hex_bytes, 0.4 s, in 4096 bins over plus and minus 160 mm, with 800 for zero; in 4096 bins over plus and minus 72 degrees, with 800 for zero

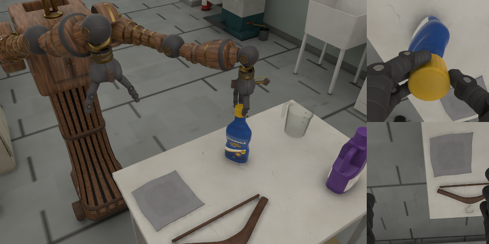R -232 554 773, 0 100 0, 87 0 50, 126, tips 0 -75 145, 23 74 147, 0 74 147, -23 74 147. L 228 760 1000, 1 100 -2, 4 -2 -100, 41, tips 0 32 144, 23 -5 146, 0 -27 146, -23 -23 147. Camera 1049, -1 64 77, 100 2 0

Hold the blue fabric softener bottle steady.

7F281F8008008007FB0008008008008008008008008008008008008008187D98128038097FDCB68008458278007D88168007D48138007DB812
